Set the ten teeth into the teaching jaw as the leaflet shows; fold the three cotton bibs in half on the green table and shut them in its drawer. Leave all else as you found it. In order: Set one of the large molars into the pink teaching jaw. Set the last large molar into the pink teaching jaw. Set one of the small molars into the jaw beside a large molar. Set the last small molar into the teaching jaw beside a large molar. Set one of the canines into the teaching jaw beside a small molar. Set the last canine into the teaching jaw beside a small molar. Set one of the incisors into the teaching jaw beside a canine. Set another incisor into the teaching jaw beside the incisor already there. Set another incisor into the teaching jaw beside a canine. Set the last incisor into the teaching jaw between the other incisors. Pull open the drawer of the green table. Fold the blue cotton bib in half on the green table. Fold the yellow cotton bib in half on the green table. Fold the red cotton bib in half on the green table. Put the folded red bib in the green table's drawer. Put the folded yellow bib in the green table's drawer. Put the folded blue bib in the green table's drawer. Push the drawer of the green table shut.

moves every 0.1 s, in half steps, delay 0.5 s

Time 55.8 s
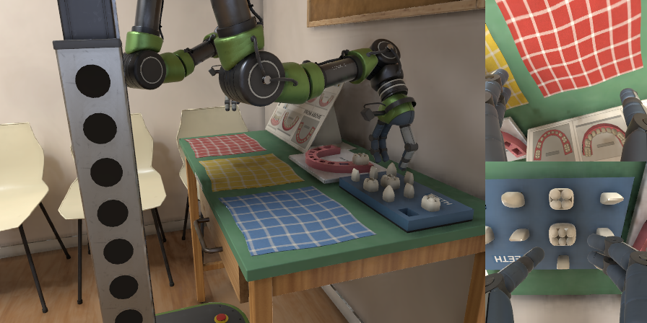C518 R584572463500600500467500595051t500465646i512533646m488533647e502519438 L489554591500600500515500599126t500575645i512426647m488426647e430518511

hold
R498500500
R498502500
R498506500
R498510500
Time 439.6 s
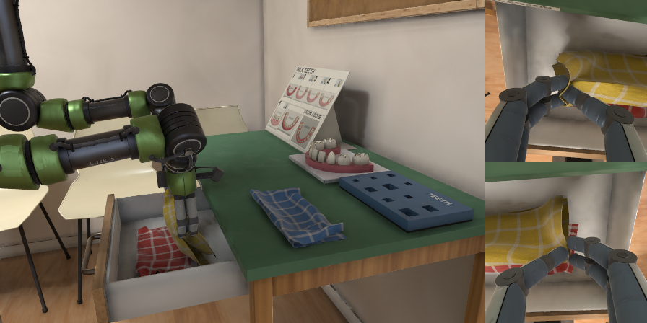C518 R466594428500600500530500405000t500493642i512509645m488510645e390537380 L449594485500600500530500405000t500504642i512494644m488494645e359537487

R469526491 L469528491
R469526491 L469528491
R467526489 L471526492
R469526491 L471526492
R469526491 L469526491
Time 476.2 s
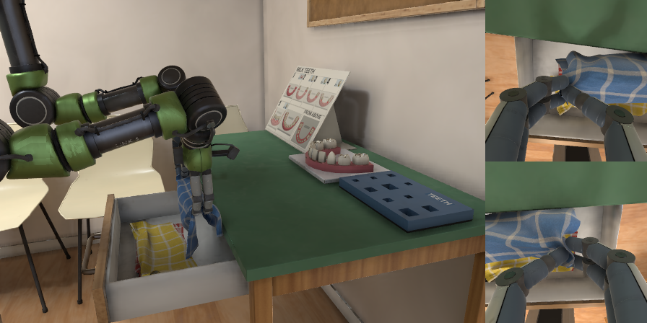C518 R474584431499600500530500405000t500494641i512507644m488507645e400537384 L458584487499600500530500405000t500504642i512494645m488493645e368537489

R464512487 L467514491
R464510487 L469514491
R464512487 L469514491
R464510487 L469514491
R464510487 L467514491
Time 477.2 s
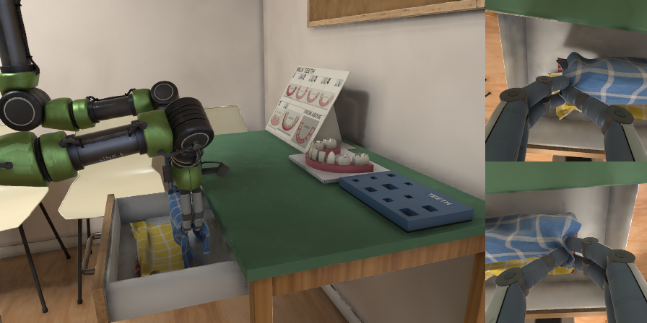C518 R468592429499600500530500404000t500494641i512507644m488507645e393537381 L451593485499600500530500405000t500504642i512495645m488493645e361537487

R468518487 L471520492
R467522489 L471522494
R469524489 L473520494
R469524489 L473520494
R469524489 L471520492
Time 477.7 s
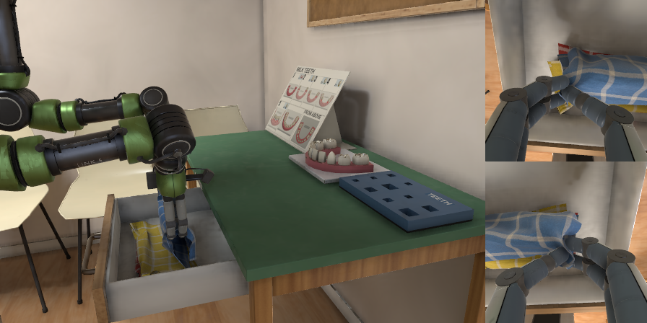C518 R460595427499600500530500405000t500494641i512507644m488507645e385537378 L444596483499600500530500405000t500504642i512495645m488493645e354537486

R469524489 L471522492
R469526489 L471522494
R471524490 L471522494
R469524489 L473520494
R473522490 L475520492
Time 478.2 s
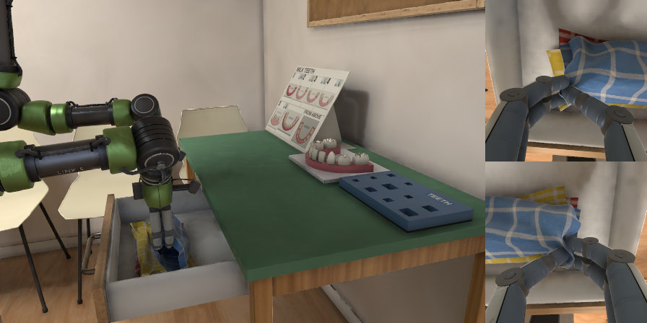C518 R453599425499600500530500405000t500494641i512507644m488507645e379536376 L438600481499600500530500405000t500504642i512495644m488493645e348536485

R477518491 L479516495
R483514491 L482514495
R487510494 L486510498
hold
R494504497
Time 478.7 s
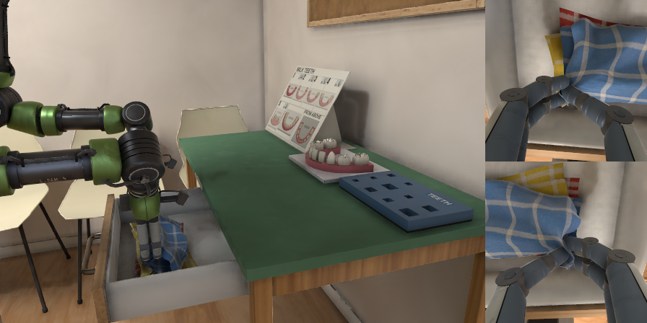C518 R447604423499600500530500405000t500494641i512507644m488507645e374535373 L432605480499600500530500405000t500504642i512495644m488494645e343535485

hold
hold
hold
hold
hold
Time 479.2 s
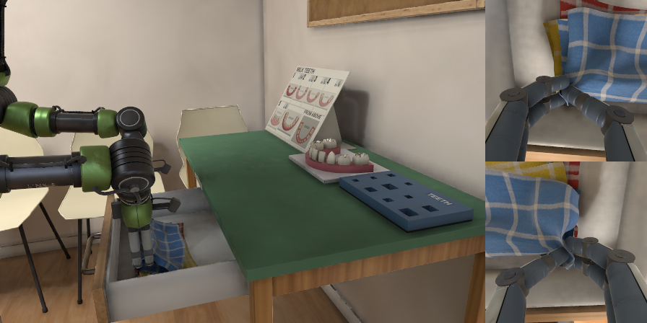C518 R444607422499600500530500404000t500494641i512507644m488507645e372534372 L429607478499600500530500405000t500504642i512495644m488494645e340534485

hold
hold
hold
hold
hold
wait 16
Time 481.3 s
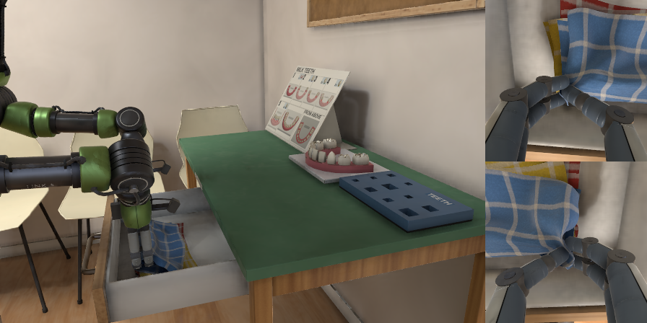C518 R443608422499600500530500404000t500494641i512507644m488507645e371534372 L429607478499600500530500405000t500504642i512495644m488494645e340534485

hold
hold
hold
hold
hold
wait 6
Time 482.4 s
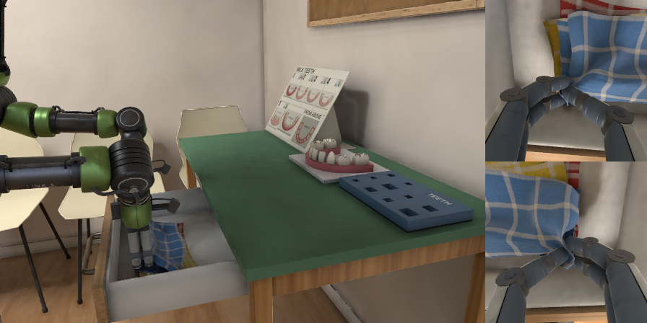C518 R443608422499600500530500404000t500494641i512507644m488507645e371534372 L429607478499600500530500405000t500504642i512495644m488494645e340534485

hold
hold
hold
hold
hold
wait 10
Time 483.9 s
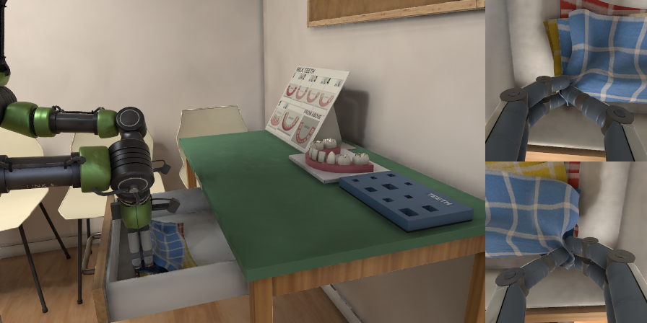C518 R443608422499600500530500404000t500494641i512507644m488507645e371534372 L429607478499600500530500405000t500504642i512495644m488494645e340534485

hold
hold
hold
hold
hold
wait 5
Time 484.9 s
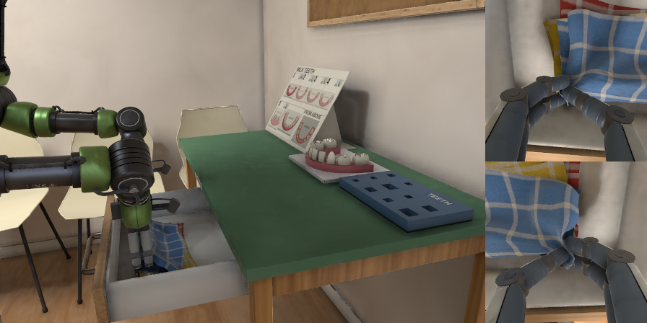C518 R443608422499600500530500404000t500494641i512507644m488507645e371534372 L429607478499600500530500405000t500504642i512495644m488494645e340534485

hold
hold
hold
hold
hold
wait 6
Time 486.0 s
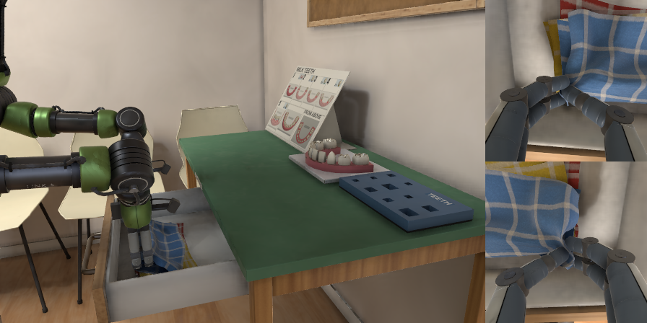C518 R443608422499600500530500404000t500494641i512507644m488507645e371534372 L429607478499600500530500405000t500504642i512495644m488494645e340534485

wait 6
R496504497 L498504500
R497508495 L496508499
R495512495 L494510499
R495514495 L492510499
R493514495 L494512501
R495514495 L494512501
R495512495 L494512501
R495512495 L492510499
L494508499
hold
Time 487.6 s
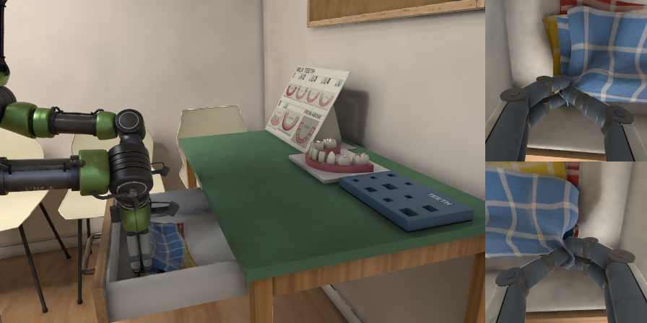C518 R443609421499600500530500405000t500494641i512507644m488507645e371534372 L428609478499600500530500405000t500504642i512495644m488494645e340534485

hold
R498502498
hold
hold
hold
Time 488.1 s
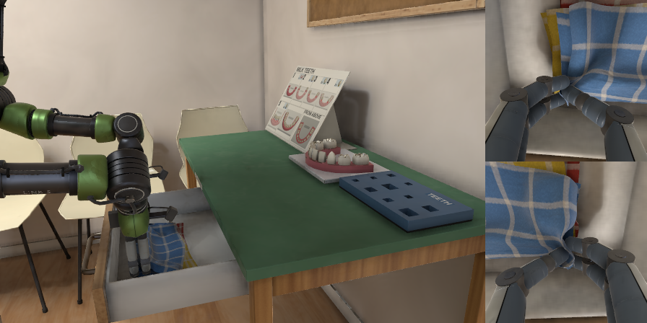C518 R442612421499600500530500405000t500494641i512507644m488507645e371534372 L427611478499600500530500405000t500504642i512495644m488494645e339534485

hold
Rt500511495i500490496m500490495 Lt500488494i500509495m500511495
Rt500503499i500497499m500497498 Lt500498499i500502499m500503499
Rt500493503i500506502m500506501 Lt500509502i500493501m500494501
Rt500489504i500508502m500509502 Lt500512503i500490502m500491502
Rt500489504i500509502m500509502 Lt500513504i500489502m500491502
Rt500493502i500506501m500505501 Lt500507502i500494501m500494501
Rt500498500i500502500 Lm500498500
hold
R500500498t500496500i500504500m500504500 L500500502t500503500i500496500m500496500
R501500496t500496500 L497500504
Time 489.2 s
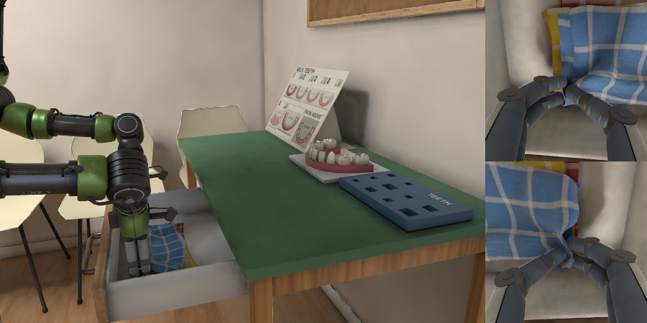C518 R442612421499600500530500404000t500491643i512509645m488509645e371534372 L427611478499600500530501405000t500508643i512492645m488491645e339534485

R501500494t500493500i500507500m500507500 L497500506t500507500i500493500m500493500
R501498492 L497498506
R501498492t500494500i500506500m500506500 L497498508t500506500i500494500m500494500
R501498492 L497498508t500504500
R501496494t500497500i500504500m500504500 L497496506t500503500i500496500m500496500
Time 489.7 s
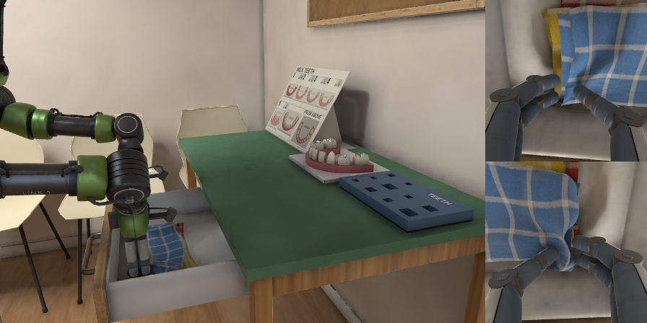C518 R442612421499600500530500405015t500483645i512516646m488516646e371534372 L427611478499600500530501405016t500517646i512484646m488484647e339534485

R501492496m500502500 L497490504i500498500m500498500
R500484498 L498484502
R500476500 L498476500
R498464500t500499500m500501500 L500464500t500501500i500499500m500499500
R500450500 L500452498
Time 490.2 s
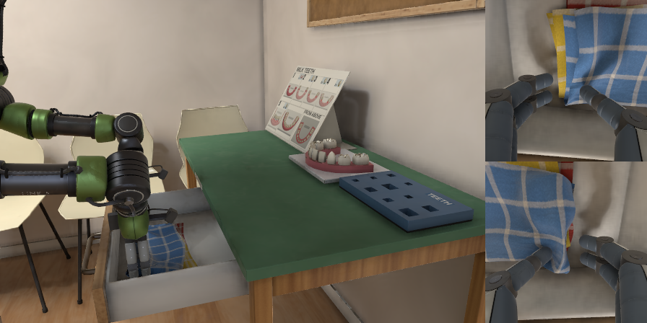C518 R442612419499600500530500405033t500474645i512524646m488524646e370534372 L426611480499600500530500405033t500526646i512476646m488476647e339534484

R500440500 L500440500
R500432500 L498432500
R498432500i500501500 L498430500
R498434500 L498434500
R498442500 L500442500
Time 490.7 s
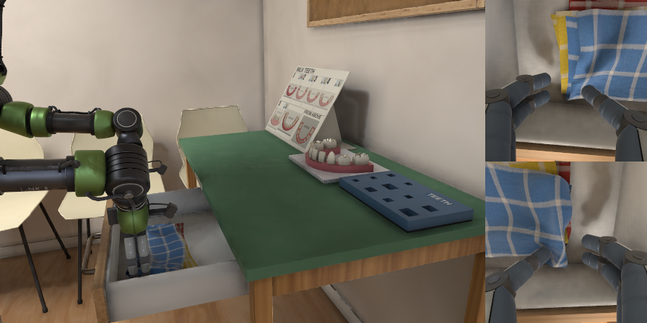C518 R442608419499600500530500405036t500473645i512527646m488526646e369533372 L426607480499600500530501405036t500527646i512474647m488474647e338534484

R500452500 L500452500
R500466500 L500468500
L498482500
L498494500
hold
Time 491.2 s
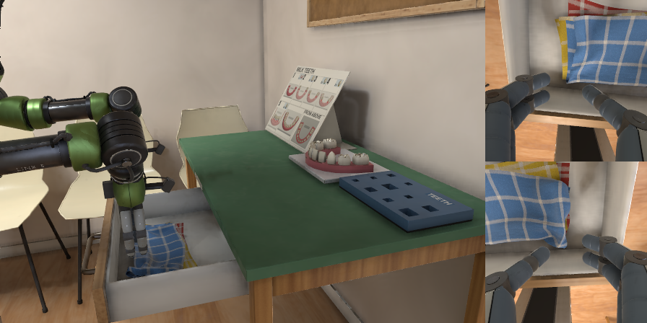C518 R443595419500600500530500404038t500472645i512527646m488527647e367533371 L426595480499600500530500405038t500528646i512473647m488473647e336533483

hold
hold
hold
R500502500 L502500498
hold
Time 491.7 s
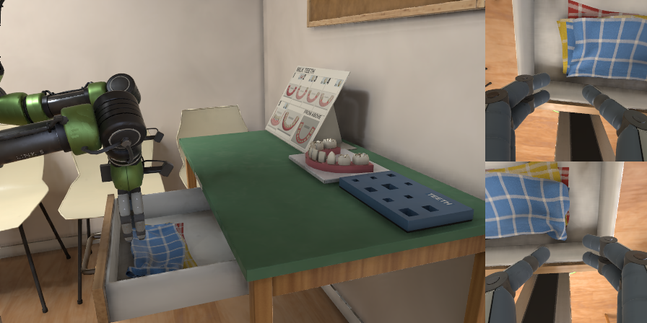C518 R442587419499600500530500405038t500472645i512527646m488527647e367533371 L426586480499600500530501405038t500528646i512473647m488473647e336533483

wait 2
R492498499500500498500
R484498496501500496500
R471498494503500494500
R461498490503500492500
R447498488503500490500
R439500487504500488500
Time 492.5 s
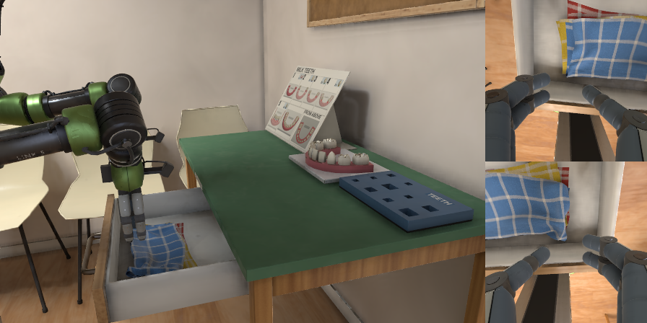C518 R443587419499600500530500405038t500472645i512527646m488527647e368533371 L426586480499600500530501405038t500528646i512473647m488473647e337533484

R433502486504500488500
R433504486504500488500
R433506486504500488500
R435510487504500488500 L500500500
R443524488504500488500
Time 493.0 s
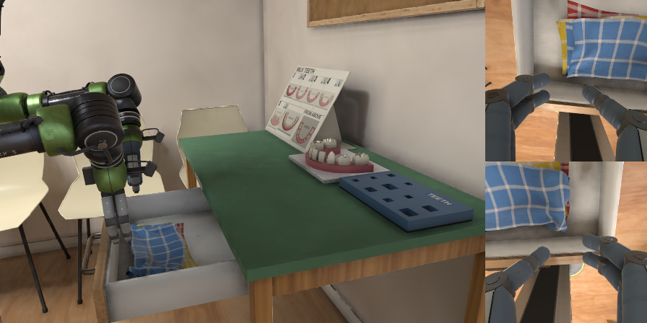C518 R435587417505600501530500405038t500472645i512527646m488527647e360529368 L426586480499600500530501405038t500528646i512473647m488473647e337533484

R455538491503500490500
R473552494503500492500
R488558498503500494500
R498556500
R500550500501498496500
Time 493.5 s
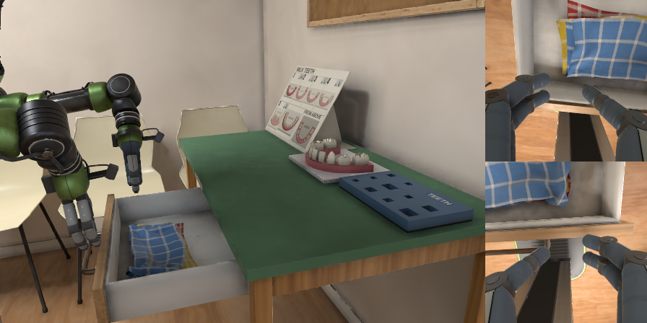C518 R421588414514599504530500404038t500472645i512527646m488527647e345519355 L426586480499600500530501405038t500528646i512473647m488473647e337533484

R502538500
R502528502
R502516500500500498500
R500506500
hold
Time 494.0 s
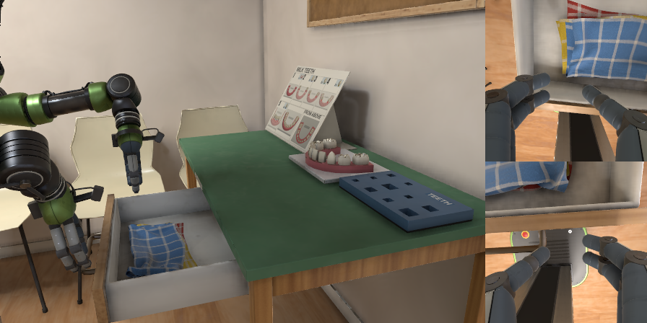C518 R416600413518598506530500404038t500472645i512527646m488527647e345515347 L426586480499600500530501405038t500528646i512473647m488473647e337533484

hold
hold
R504500503
R510500503500502498500
R517502507503502494500
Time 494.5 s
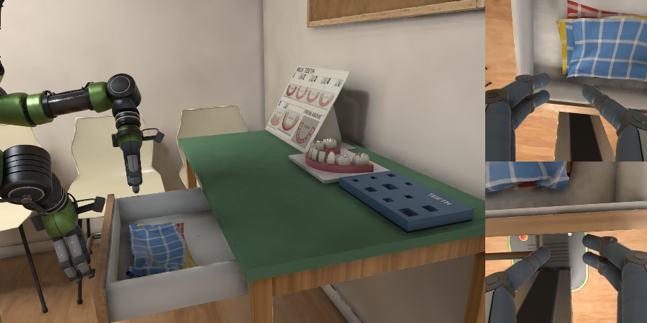C518 R417605413520598506530500405038t500472645i512527646m488527647e346516348 L426586480499600500530501405038t500528646i512473647m488473647e337533484

R523502507503500492500
R531502509503500490500
R541502512504500488500
R544502515504500486500
R546500515504500486500
R544500515504500486500i500501501
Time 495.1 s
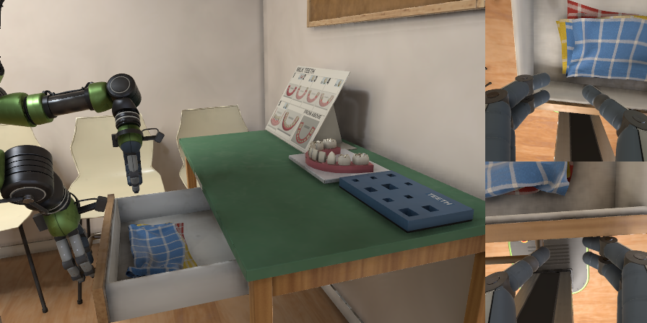C518 R418605414522597507530500404038t500472645i512527646m488527647e346517348 L426586480499600500530501405038t500528646i512473647m488473647e337533484

R545500513504500486500
R545500513504500486500
R545502513504498486500
R544502515504498486500
R544500515504500486500
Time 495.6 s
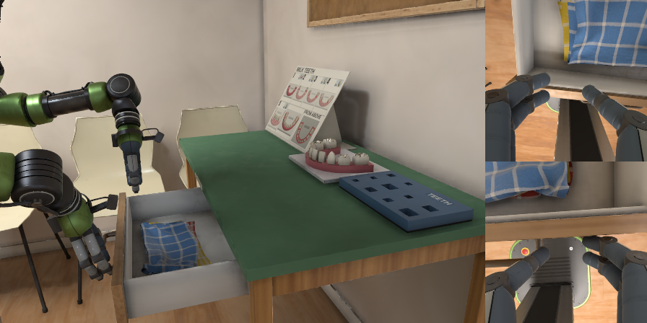C518 R427605416530595509529500404038t500472645i512527646m488527647e347519352 L426586480499600500530501405038t500528646i512473647m488473647e337533484

R545500513504500486500
R545500513504500486500
R545500513504500486500
R545500513504500486500i500501500
R545502513504498486500
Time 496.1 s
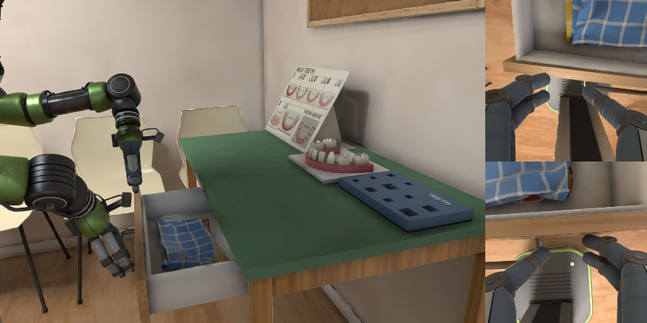C518 R436606419539591512530500404038t500472645i512527647m488527647e349522357 L426586480499600500530501405038t500528646i512473647m488473647e337533484

R545502513504498486500
R542502514504500486500
R545502513504500486500
R543502512504500488500
R545502513504500488500
